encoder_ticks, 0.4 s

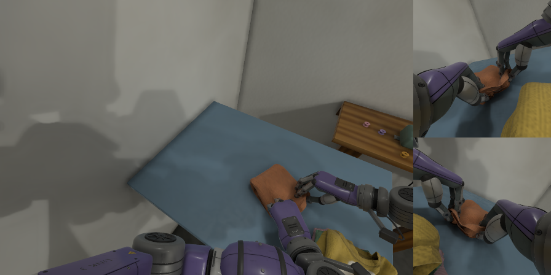R joints 43 67 -53 90 144 -36 -87, 426 -237 21, 8 43 -90, 57 72 40, 3, tips 15 36 124, 21 53 126, 5 54 126, -13 48 122. L joints 48 -11 -90 84 -36 -102 107, 367 -175 21, 45 -8 -89, -85 -36 -40, 1, tips 17 -35 125, 21 -52 126, 6 -50 125, -13 -47 122. Torso joints 461. Base. Head 8 48. Camera 150 12 546, 66 9 -74, 14 -99 0
2539,2808,1444,3076,3691,1641,1057,3,15,36,124,21,53,126,5,54,126,-13,48,122,2598,1927,1021,3001,1638,883,3268,1,17,-35,125,21,-52,126,6,-50,125,-13,-47,122,461,0,0,2048,2139,2593

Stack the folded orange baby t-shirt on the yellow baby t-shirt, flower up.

2546,2813,1440,3086,3681,1645,1073,0,21,79,100,18,23,110,5,37,117,-13,47,122,2601,1931,1027,3015,1644,879,3257,0,21,-80,98,18,-24,111,5,-37,118,-13,-47,122,460,0,0,2048,2139,2593
